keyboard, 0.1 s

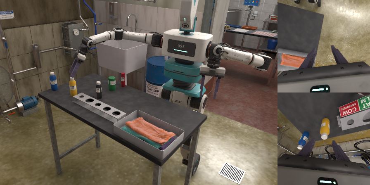R -463 616 1495, -46 87 -18, 37 0 -93, 71. L 412 574 1129, -4 99 -14, 95 0 -30, 64. Base. Camera 791, 1 45 89, 100 -3 0

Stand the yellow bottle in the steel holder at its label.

-
